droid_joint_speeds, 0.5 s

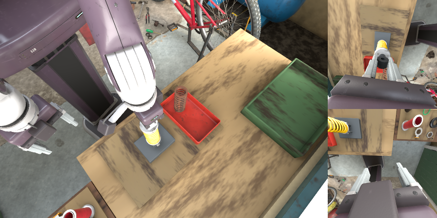R joints 6 6 39 120 -1 15 -6, 316 -218 288, -1 0 -100, 1 -100 0, 79. L joints -31 42 25 70 0 44 103, 469 -52 272, -1 1 -100, -96 30 1, 29. Torso joints 876. Base. Camera 620 -158 721, -27 31 -91, 81 59 -4

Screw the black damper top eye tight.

[0.00, 0.00, 0.00, 0.00, 0.00, 0.00, 0.00, 0.16, 0.00, -0.01, 0.01, 0.01, -0.01, -0.01, -1.66, 1.00, 0.000, 0.000, 0.000, 0.000]
